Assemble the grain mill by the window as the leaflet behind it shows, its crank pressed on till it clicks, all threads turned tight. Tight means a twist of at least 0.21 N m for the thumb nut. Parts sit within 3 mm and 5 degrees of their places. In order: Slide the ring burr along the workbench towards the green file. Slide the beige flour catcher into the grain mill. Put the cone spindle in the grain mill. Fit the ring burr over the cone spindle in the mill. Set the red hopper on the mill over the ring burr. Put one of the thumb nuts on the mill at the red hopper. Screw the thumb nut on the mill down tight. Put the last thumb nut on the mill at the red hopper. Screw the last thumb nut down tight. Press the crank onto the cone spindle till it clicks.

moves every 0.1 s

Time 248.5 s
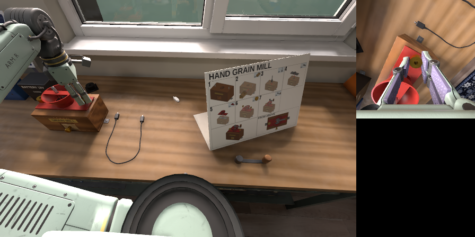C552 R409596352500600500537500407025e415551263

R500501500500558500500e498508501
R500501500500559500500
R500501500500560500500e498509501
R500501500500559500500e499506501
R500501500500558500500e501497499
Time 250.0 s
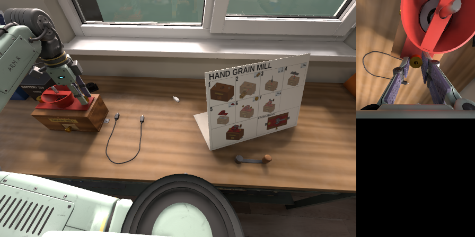C552 R409596351500600500478500598025e414554263

R500501500500559500500e500501500
R500502500500559500500
R500502500500556499510e498507502
R501501500500537499505
R501501500500513500500e502491498
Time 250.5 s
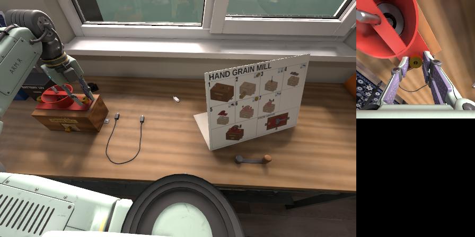C552 R409597351500600500561500579030e414556264

R500500500500482500500e504483497
R500499500500455500500
R500499500500443500500e503488498
R500500500500440500500
R500499500500441500500
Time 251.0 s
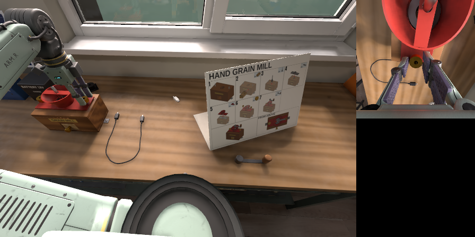C552 R409597351500600500479500598030e415549262

R500500500500440500500
R500500500500440500500e502492499
R500500500500441500500
R501500500500442500500e504487500
R500501501500440500500
